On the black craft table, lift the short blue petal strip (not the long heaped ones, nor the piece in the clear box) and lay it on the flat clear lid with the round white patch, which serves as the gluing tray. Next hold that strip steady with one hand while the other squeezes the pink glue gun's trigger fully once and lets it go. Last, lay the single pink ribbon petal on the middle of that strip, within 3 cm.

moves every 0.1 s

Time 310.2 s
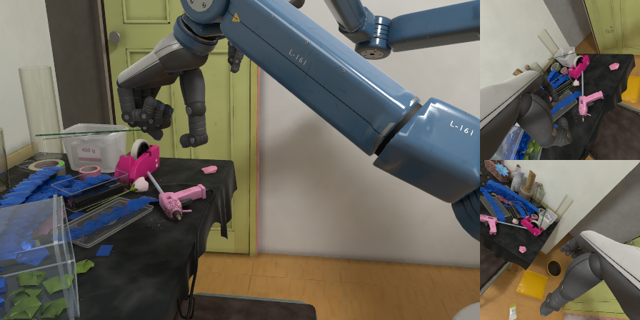C519 R516535528501600500401501513136t521485675i530648677m506649678r482650673l460647646e609520606 L469554424498600502580503440028t523468655i524399657m509439605r486443594l470445584e577545355

Re503475509
Re504477509
Re504477508
R501498500e504478507
Re503478505
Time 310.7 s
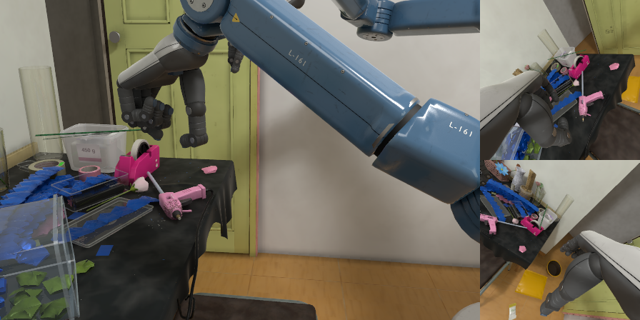C519 R516535528501600500401501513136t521484675i530648677m506649678r482650673l460647646e611507611 L469554424498600502580503440028t523468655i524399657m509439605r486443594l470445584e576545355

Re502478503
Re503478504
Re503478503 Le498501505
Re503478502 Le498501505
R499498497t500502501i500498501m500498500r500498500l500499501e499479498
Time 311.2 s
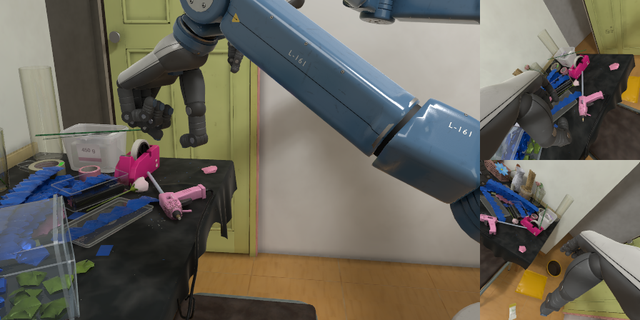C519 R516535528501600500401501513136t521485675i530648677m506649678r482650673l460647646e613494614 L469553424498600502580503440028t523468655i524399657m509439605r486443594l470445584e576545355

R493503486500504500500t500505501i500495501m500494500r500495500l500496502e487490488
R485507473500507501500t500508501i500492501m500491500r500492500l500494503e472497473
R479511461500509501500t500509501i500493500m500490500r500490500l500494503
R476513455500511500500t500510500i500497498m500490500r500489500
R474513453500512500500t500510500i500498498m500490500r500489500l500497502
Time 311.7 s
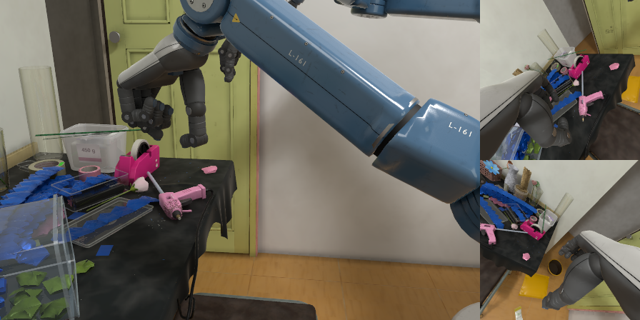C519 R508539514501600499403501525118t521497677i530635679m506636678r482637673l460640650e601492601 L469554424498600501580503440028t523468655i524399657m509439605r486443594l470445584e576545355

R475513453501511501500t500509500i500496499m500495500r500495500l500496502e460504445
R475513454501511502500t500504500m500495500r500495500l501495502e465497445
R475513454500511502500t500503500i500497500m500496500l501494503e468496443
R475513454500512501500i500496500l500495502e471503441
R474513454500512501500l500499501e473507437
